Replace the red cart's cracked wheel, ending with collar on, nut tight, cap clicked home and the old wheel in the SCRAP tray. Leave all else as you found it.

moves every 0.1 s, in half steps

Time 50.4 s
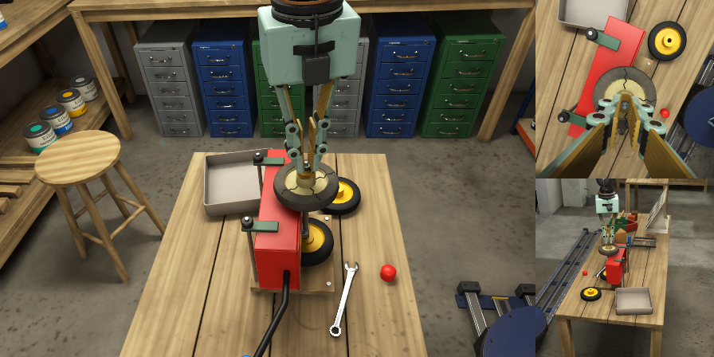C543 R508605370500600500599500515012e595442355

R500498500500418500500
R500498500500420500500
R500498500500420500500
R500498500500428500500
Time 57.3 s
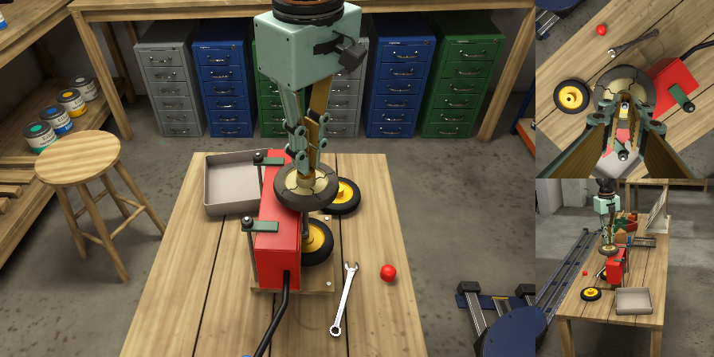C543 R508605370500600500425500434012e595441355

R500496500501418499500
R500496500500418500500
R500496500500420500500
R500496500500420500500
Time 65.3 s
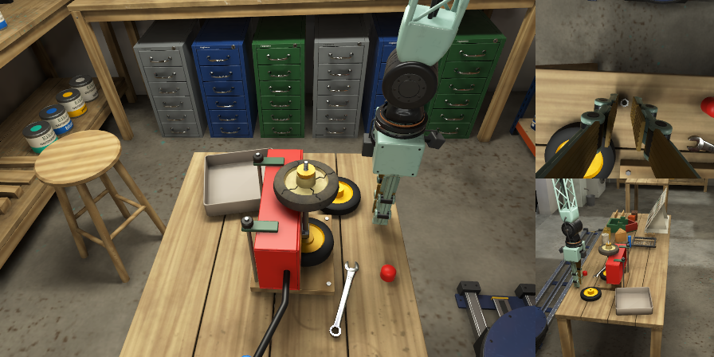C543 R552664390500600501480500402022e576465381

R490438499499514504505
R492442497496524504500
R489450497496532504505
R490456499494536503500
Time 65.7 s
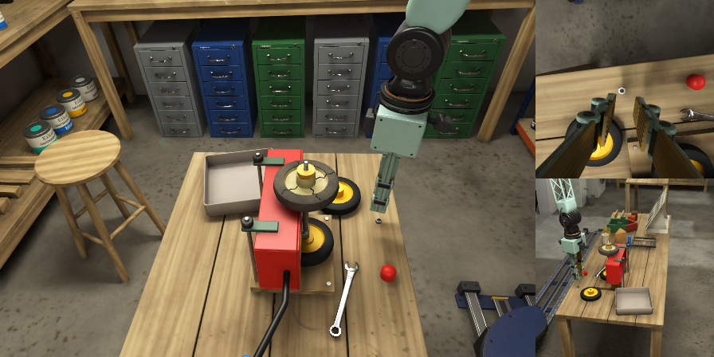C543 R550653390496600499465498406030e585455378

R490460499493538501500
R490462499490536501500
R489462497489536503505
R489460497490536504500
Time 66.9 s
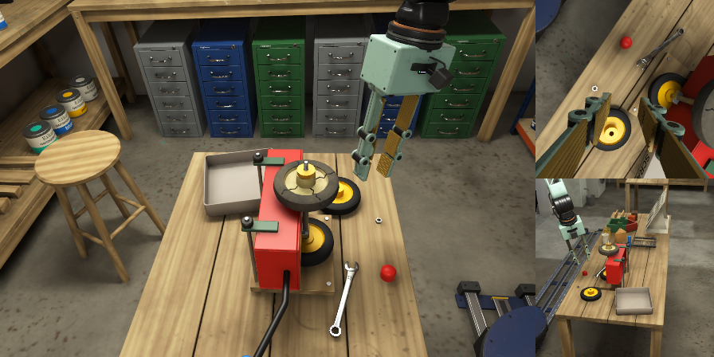C543 R543626387482597482408477468045e605440379

R487462496483534506500
R487464496483532506500
R487464496483532506504
R483464494482532504500
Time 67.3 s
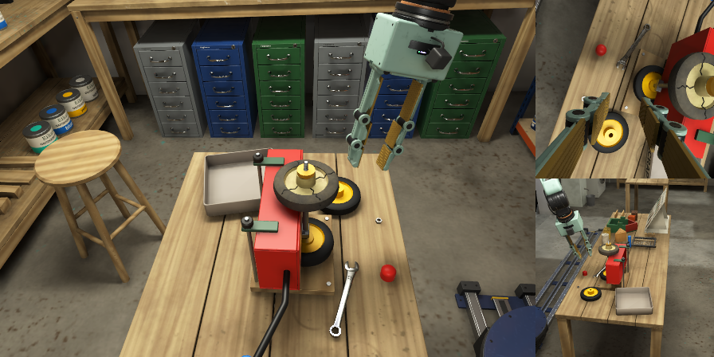C543 R540618386474594477404472495049e612436379

R484464496482532504500
R484464496480532506500
R484464493480532506500
R483464491479530504500
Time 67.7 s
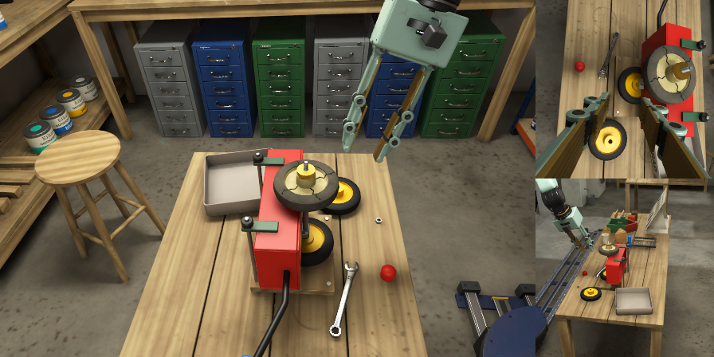C543 R536610385465589471407470523049e617433379

R482464493477530506500
R480464494479530507500
R480464491479530507500
R476466490477530506500
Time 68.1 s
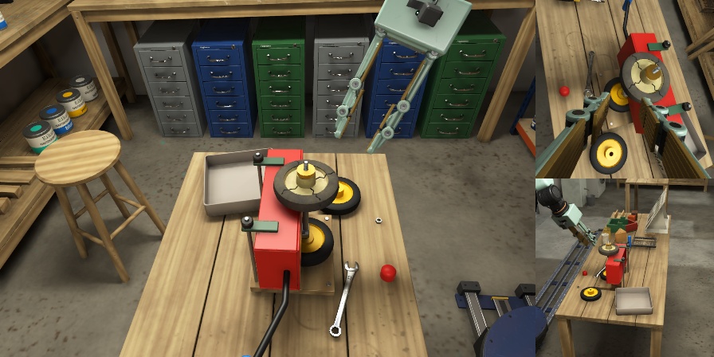C543 R532603383454583468416473548049e621431379

R475468491476530507500
R473470490476528507500
R472472486476528507500
R466478483475528505500
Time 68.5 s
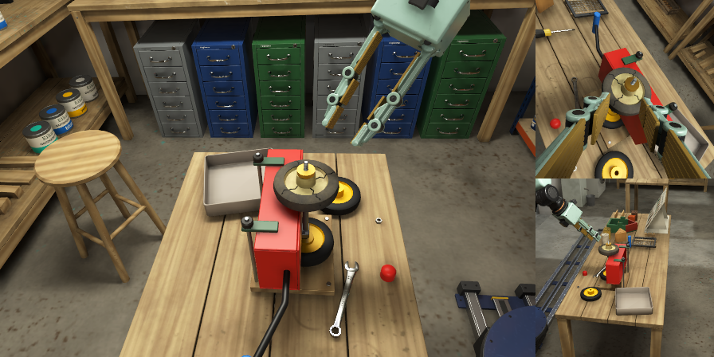C543 R526596380444575465430480569049e623430379

R462484481473526504500
R459498481472526503500
R459512479473524501500
R458530474479516501500
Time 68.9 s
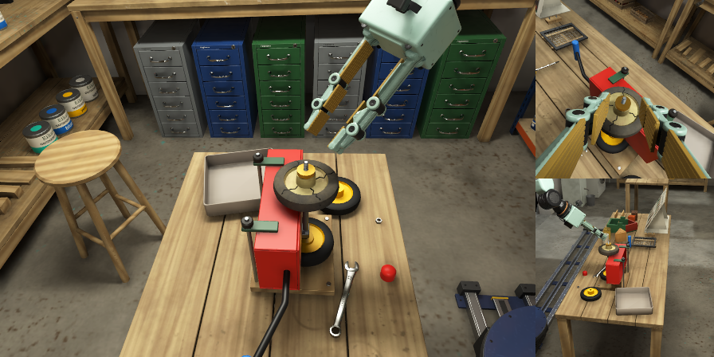C543 R517597376437568462445495583049e618433381

R458542474486510500500
R465544479492504500500
R475538483
R485528490
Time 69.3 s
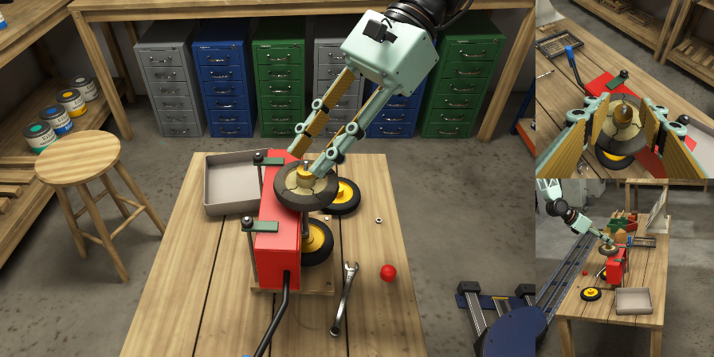C543 R511605372437566460447500585049e606441383

R490518493
hold
R499502499500502500500
hold
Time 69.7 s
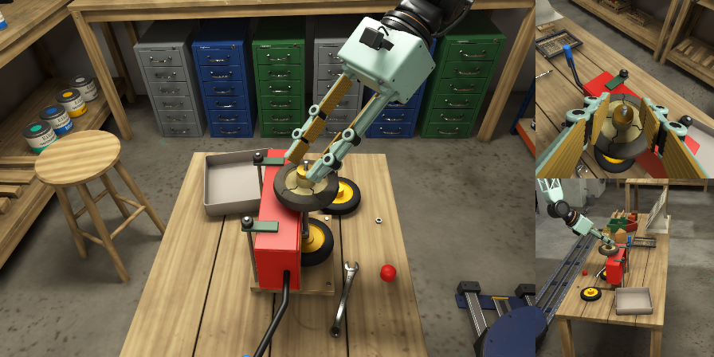C543 R509607371436566460447500585049e604442383

R500500500500500500460
R500500500500500500460
R500500500500500500460
R500500500500500500460
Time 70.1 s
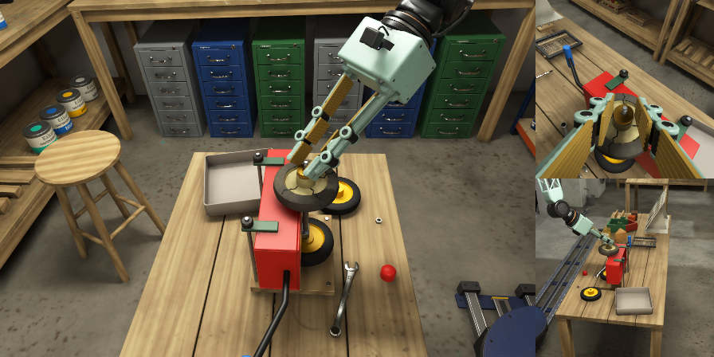C543 R509607371436566460447500585031e604442383

R500502500500500500465
hold
hold
hold
R500486500
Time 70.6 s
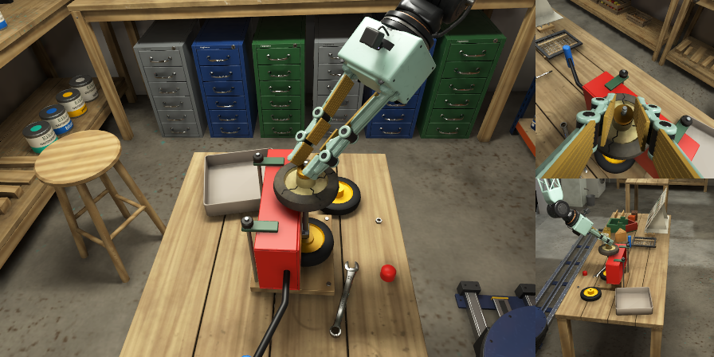C543 R509607371436566460447500585030e604442383

R500470500
R503452500
R503442500
R517438500500498500500
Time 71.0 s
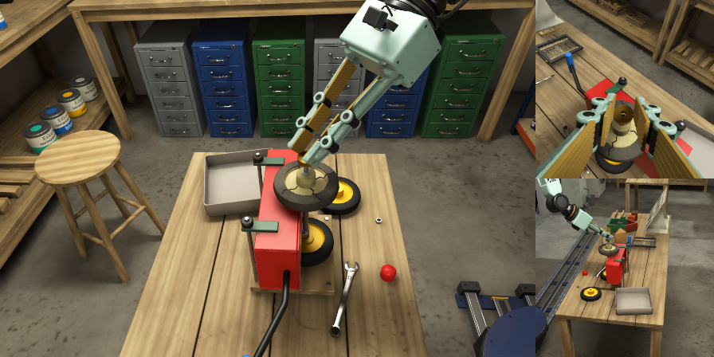C543 R510598371436566461448500585030e611437379

R534444503
R554474506499498501500
R566512507497496500500
R571550506
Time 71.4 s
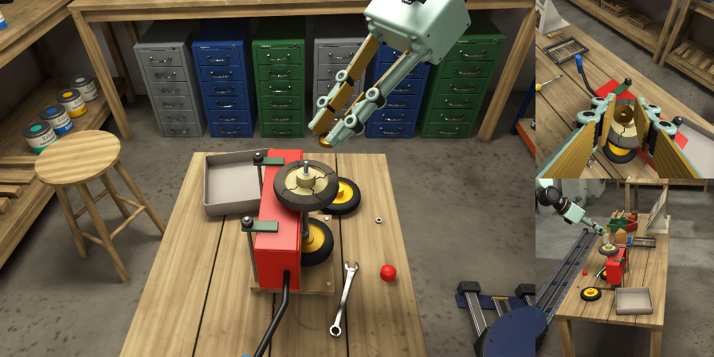C543 R520592372436566460447499585030e620431378

R568576506499494499500
R559592506
R549600505500494497500
R542604503
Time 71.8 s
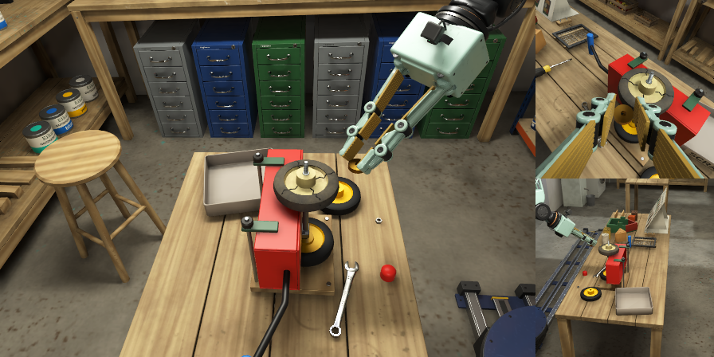C543 R533610374437565458444499583030e611441392

R534604503501496496500
R527604502501496496500
R521606502500496497500
R518608502500496497500
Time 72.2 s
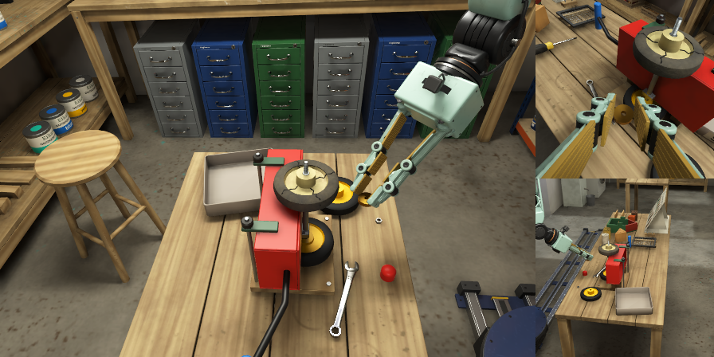C543 R539633374438565456442500581030e596460408

R516606502501496499500
R510606501503496497500
R504604501
R506588500
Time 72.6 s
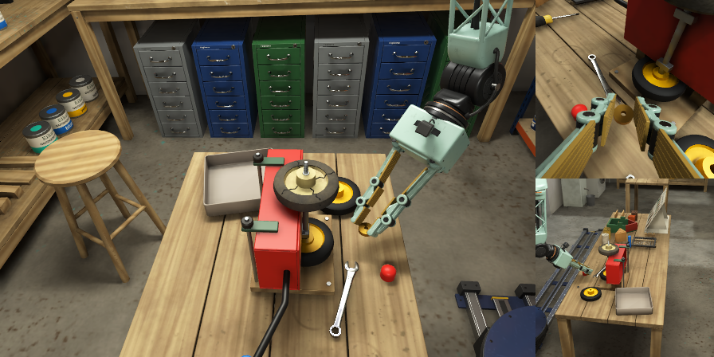C543 R541656374440565454439500579030e582483421

R503570500
R501544501501500499500
R500526500501500499520
hold
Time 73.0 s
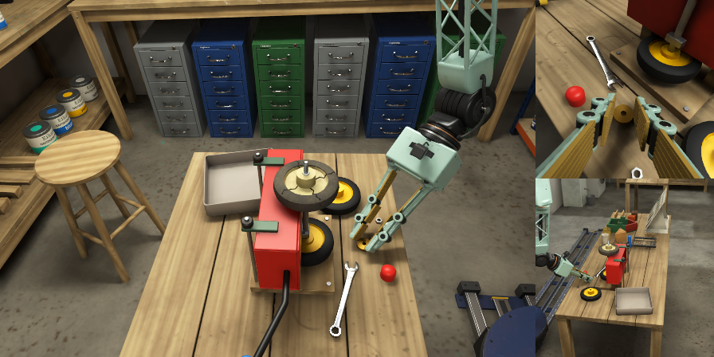C543 R542667374440565454439500579030e577495425

R500502500
hold
R500500500
hold
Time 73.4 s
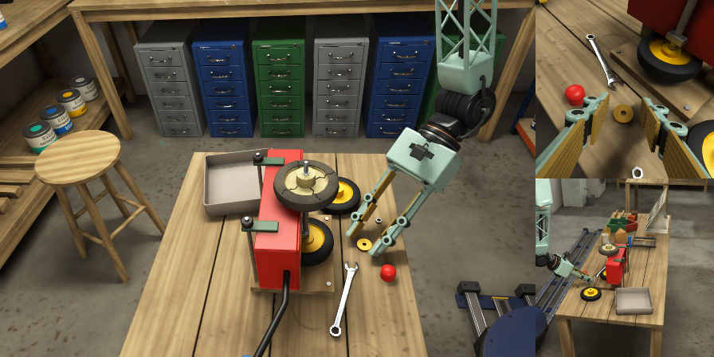C543 R542668374440566454439500579050e577495425

hold
hold
R500480500
R500456500
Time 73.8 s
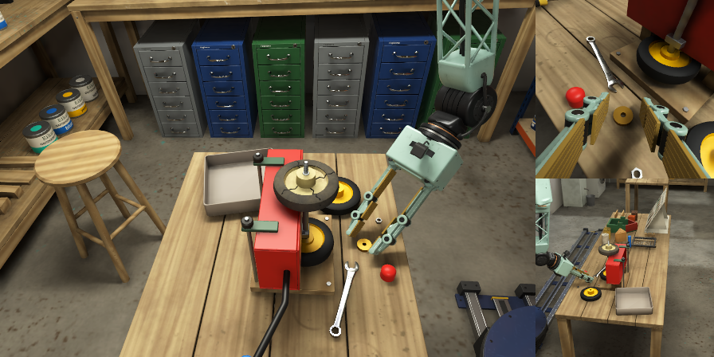C543 R542666374440566454439500579050e577494424

R500430500
R497414500499502501500
R497398500497502503500
R494390500496504504500
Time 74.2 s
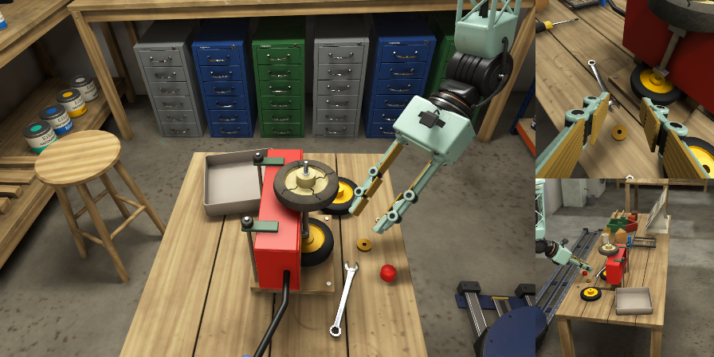C543 R541645374439565455441500581050e587475417

R487390501496504504500
R484390501496504507500
R477390503496504507500
R472392503494504506500
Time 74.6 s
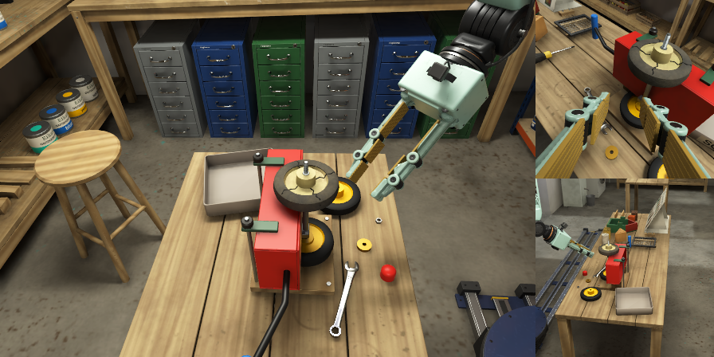C543 R537621375435562456444500583050e602453405

R460398503494502506500
R449406505496504507500
R432428505496504507500
R422456501497504506500
